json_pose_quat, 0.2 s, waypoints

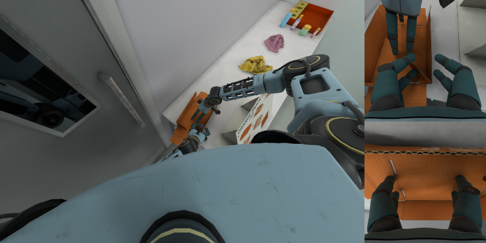R 437 -237 19, 19 18 -96, -69 72 0, 112, tips 19 -66 131, 19 66 131, -19 66 131, -19 -66 131. L 308 -194 51, 52 -56 -64, -73 -68 0, 35, tips 19 26 131, 19 -26 131, -19 -26 132, -19 26 131. Base. Head -17 66. Camera 106 -17 717, 39 -12 -91, -30 -95 0
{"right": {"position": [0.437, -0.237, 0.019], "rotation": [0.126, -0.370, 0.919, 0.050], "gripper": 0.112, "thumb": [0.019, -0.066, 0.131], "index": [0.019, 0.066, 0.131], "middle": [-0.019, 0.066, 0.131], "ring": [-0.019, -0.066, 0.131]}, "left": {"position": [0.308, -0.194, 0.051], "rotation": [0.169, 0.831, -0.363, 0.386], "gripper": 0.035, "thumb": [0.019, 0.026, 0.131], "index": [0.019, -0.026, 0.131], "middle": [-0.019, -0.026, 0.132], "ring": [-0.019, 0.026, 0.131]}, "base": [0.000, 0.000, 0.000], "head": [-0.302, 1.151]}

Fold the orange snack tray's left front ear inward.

{"right": {"position": [0.439, -0.240, 0.010], "rotation": [0.133, -0.374, 0.917, 0.040], "gripper": 0.101, "thumb": [0.018, -0.061, 0.133], "index": [0.019, 0.038, 0.137]}, "left": {"position": [0.315, -0.219, 0.046], "rotation": [0.170, 0.831, -0.363, 0.386], "thumb": [0.019, 0.025, 0.131], "ring": [-0.019, 0.025, 0.131]}, "head": [-0.300, 1.149]}
